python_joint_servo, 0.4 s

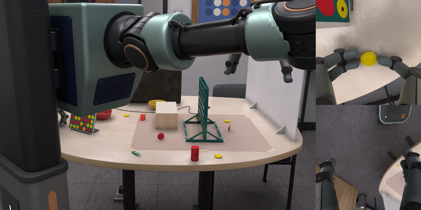R joints 32 96 133 -64 109 136, 305 -364 431, 0 0 -100, 0 100 0, 126, tips 0 -75 146, 12 74 147, -12 74 147. L joints 4 59 49 63 -74 -24, 338 706 3, 0 -1 -100, -98 -20 0, 32, tips 0 25 130, 12 -24 130, -12 -24 131. Torso joints 698. Base. Camera -413 -721 570, 69 66 -28, 69 -72 0
right.servo_j([0.553, 1.671, 2.319, -1.111, 1.904, 2.368])
right.gripper.move(0.126)
right.move_thumb(0.000, -0.075, 0.146)
right.move_index(0.012, 0.074, 0.147)
right.move_middle(-0.012, 0.074, 0.147)
left.servo_j([0.069, 1.023, 0.853, 1.106, -1.284, -0.425])
left.gripper.move(0.032)
left.move_thumb(0.000, 0.025, 0.130)
left.move_index(0.012, -0.024, 0.130)
left.move_middle(-0.012, -0.024, 0.131)
torso.move(0.698)
base.move(0.000, 0.000, 0.000)

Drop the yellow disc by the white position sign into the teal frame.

left.servo_j([0.074, 1.015, 0.846, 1.095, -1.277, -0.427])
left.move_index(0.012, -0.023, 0.131)
